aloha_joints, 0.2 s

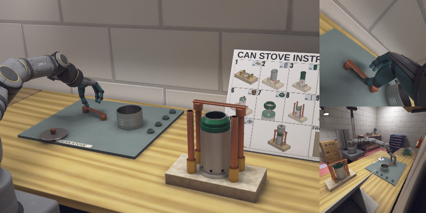R joints -37 74 -48 38 17 44 44, 707 180 64, 12 -4 -99, 93 -33 13, 32, tips 13 17 104, 17 62 105, 3 62 105. Torso joints 524. Base. Camera -420 -670 573, 83 43 -36, 44 -90 -5
[-0.652, 1.284, -0.843, 0.668, 0.301, 0.760, 0.768, 0.39, 0.013, 0.017, 0.104, 0.017, 0.062, 0.105, 0.003, 0.062, 0.105, 0.524, 0.000, 0.000, 0.000]

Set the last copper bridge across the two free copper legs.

[-0.633, 1.336, -0.838, 0.632, 0.302, 0.741, 0.791, 0.30, 0.013, 0.021, 0.104, 0.017, 0.057, 0.105, 0.003, 0.057, 0.105, 0.524, 0.000, 0.000, 0.000]
